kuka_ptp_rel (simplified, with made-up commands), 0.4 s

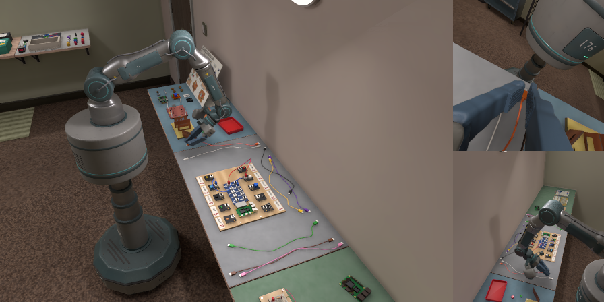R joints 34 63 96 -5 72 -19, 322 -220 88, -69 35 -63, 27 94 22, 9. Torso joints 308. Base. Camera -499 -1428 1063, 54 60 -58, 73 -68 -3

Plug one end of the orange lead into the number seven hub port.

PTP_REL {A1 9.56, A2 -12.17, A3 8.22, A4 -2.62, A5 -12.19, A6 -7.89}
GRIP(7.1)
